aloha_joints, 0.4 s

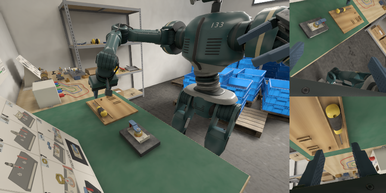R joints 98 24 -113 81 -100 102 -34, 523 -243 146, -1 -60 -80, 100 -2 1, 46. L joints 8 55 40 140 -61 92 13, 284 230 350, 34 -77 -55, -75 -57 34, 110. Torso joints 459. Base. Camera 716 337 388, -56 -72 -42, -78 63 -3
[0.146, 0.964, 0.696, 2.443, -1.058, 1.602, 0.232, 1.00, 1.707, 0.413, -1.976, 1.406, -1.745, 1.782, -0.586, 0.42, 0.459, 0.000, 0.000, 0.000]

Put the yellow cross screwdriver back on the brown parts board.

[0.146, 0.964, 0.697, 2.443, -1.058, 1.602, 0.232, 1.00, 1.709, 0.410, -1.975, 1.401, -1.743, 1.786, -0.590, 0.42, 0.459, 0.000, 0.000, 0.000]
